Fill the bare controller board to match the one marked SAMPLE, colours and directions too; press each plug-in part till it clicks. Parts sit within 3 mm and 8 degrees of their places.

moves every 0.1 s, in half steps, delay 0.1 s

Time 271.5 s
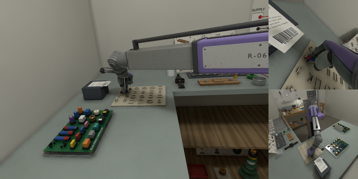C522 R475586464500600500518500598009t515538622i524563622m506562623r492528569l484530559e493533420

R473468435
R459472410
R451480392500498500500
R449488387t501513495i499496499r500501498l500500499
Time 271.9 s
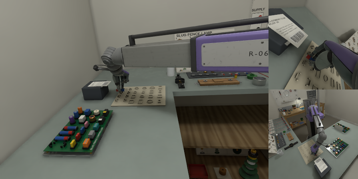C522 R467580450500600500517500598009t515539622i524563622m506562623r492528566l483531558e486528404

R448492385
R449492387
R448494385498498501500r500501498
R448494385
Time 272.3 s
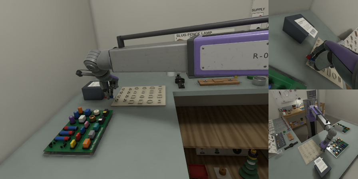C522 R456579425500600501517499599009t515538622i523563622m506562623r492529565l483531556e477527383

R446494385
R447492387500498500500
R449492389
R449494389498498501500t500512495i500495499
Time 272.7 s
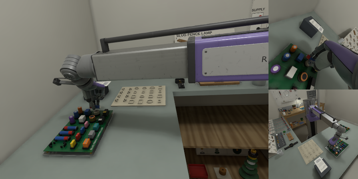C522 R444578400500600501515499599009t515538622i523563622m506562623r492529564l483531556e466526361

R449494387
R449494387498498501500
R449494389
R453498398
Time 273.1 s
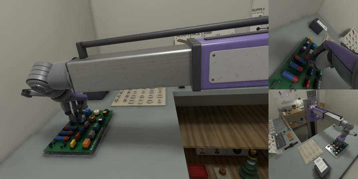C522 R432577375500600501514499599009t515538622i524563622m506562623r492529564l483531556e456526340

R460506412
R474516439
R489526474498498501500
R499524498
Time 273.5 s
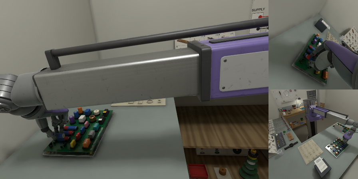C522 R424580358500600501514499599009t515538622i524563622m506562623r492529564l483531556e450529329

R503512503
hold
Rt499512496m500491496
hold
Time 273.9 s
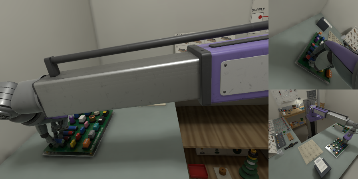C522 R424582358500600500513500599009t515538622i524563622m506562623r492529564l483531556e450530329

hold
hold
R503496503
R504496505
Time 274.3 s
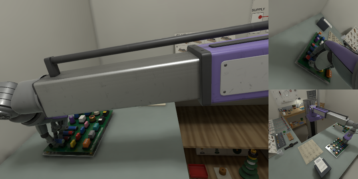C522 R424582358500600500513500599009t515538623i524562622m506561623r492529564l483531556e450530329

hold
hold
hold
R501498497500496500500
R501500496501494502500
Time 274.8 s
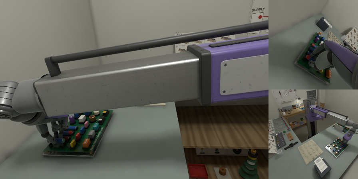C522 R424582359500600500513500599009t515538623i524562622m506561623r492529564l483531556e450530329

R501502497501496502500
R502502499
R501502502
hold
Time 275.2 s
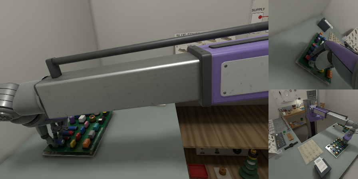C522 R424583358499600500510500599009t515538623i524562622m506561623r492529564l483531556e450531329

R504498501
R508500499
R506502500
R504504501
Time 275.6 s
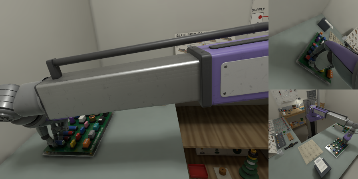C522 R425584358499600500510500599009t515538623i524562622m506561623r492529564l483531556e451532328

R503506501
R503504501
R503502503
hold
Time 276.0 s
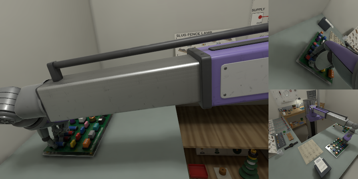C522 R424585358499600500510500599009t515538623i524562622m506561623r492529564l483531556e451533329

R503498501
hold
Rt500510496i500497499m499494497
Rt500503499i500499500m500498499
R503496503t500499500i500501500m500501500r499500500
Rr500500499
Rt500499500i500501500m500501500r501500500
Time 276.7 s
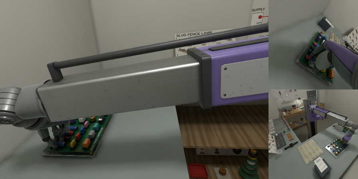C522 R425585358499600500510500599012t515536623i524563622m506562623r492529564l483531556e451533329

Ri500502500m500501500r501500500
Rt500498500i500503500m500503500
R501496502t500497499i500502500r499500500
R501492502i500499500
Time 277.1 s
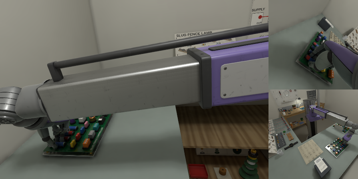C522 R425585358499600500510500599015t515534623i524565622m506564623r493529564l483531556e451533329

R503482501t500499500m500501500
R509468501t500498500i500501500m500502500r500500502l500500502
R528448496t500492500i500506501m500505500r500499505l500500505
R550434493t500489499i500510500m500508500r499501509l500501510
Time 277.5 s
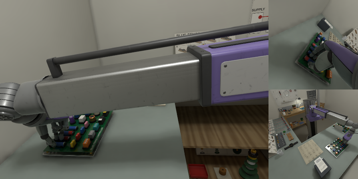C522 R425581358499600500510500599019t515532623i524565622m506566623r493529566l483531557e453527329

R570424488t500489499i500511500m500509500r499502508l499501507
R579424484i500507500m500505500l500500504
R576430486t500497500i500502500r500501503l500501502
R564442490i500499500r500501503l500501505
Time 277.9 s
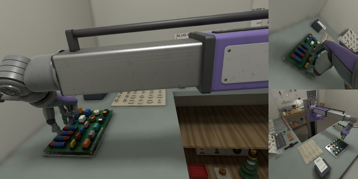C522 R440565355499600500510500599041t515520622i524577623m506575623r492531575l482531565e469514326

R547462494i500498500
R530476496
R516490498
hold
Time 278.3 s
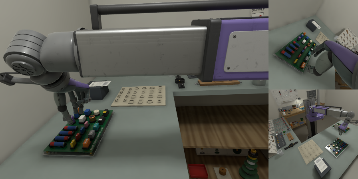C522 R449558353499600500510500599040t515520622i524575623m506575623r492531578l482532570e476509324

hold
hold
hold
hold
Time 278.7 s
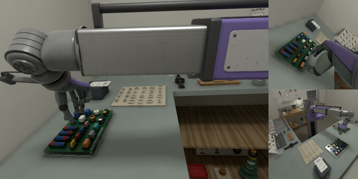C522 R449558353499600500510500599040t515520622i524575623m506575623r492531578l482532570e475509324

hold
hold
hold
hold
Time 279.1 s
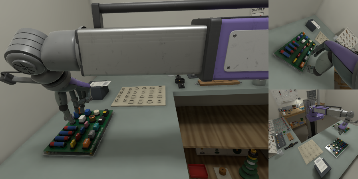C522 R449558353499600500510500599040t515520622i524575623m506575623r492531578l482532570e475509324

hold
hold
hold
hold
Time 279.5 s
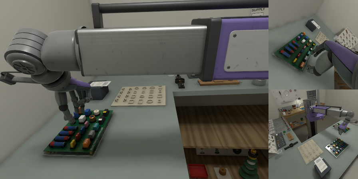C522 R449558353499600500510500599040t515520622i524575623m506575623r492531578l482532570e475509324

done
